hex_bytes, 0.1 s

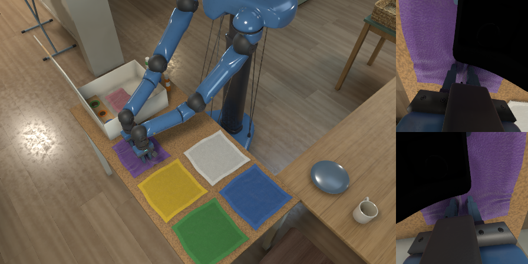R -374 1392 957, 0 100 0, -79 0 -61, 27. L -300 1392 858, 0 100 0, 80 0 60, 27. Base. Camera 1408, -2 81 59, 100 2 0

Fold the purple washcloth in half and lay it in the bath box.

7FB8057FF7EF801800BD38057FF8007F4802801BD8800800800
